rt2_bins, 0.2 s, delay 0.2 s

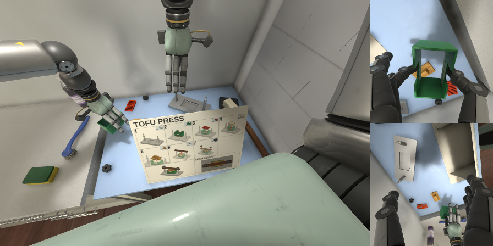R 501 -132 342, 0 0 -100, -89 45 0, 126, tips 0 -75 145, 23 74 147, 0 74 147, -23 74 147. L 562 195 131, -1 -2 -100, 73 68 -2, 55, tips 0 39 145, 23 -79 145, 0 -34 146, -23 -79 145. Base. Camera 123 -22 608, 54 -18 -82, -32 -95 0

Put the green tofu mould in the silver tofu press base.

0 128 128 128 128 128 128 0 128 128 128 128 128 128 128 128 128 128 128 128 128 128 128 128 128 128 174 128 128 128 128 128 128 128 128 128 128 128 128 130 132 117
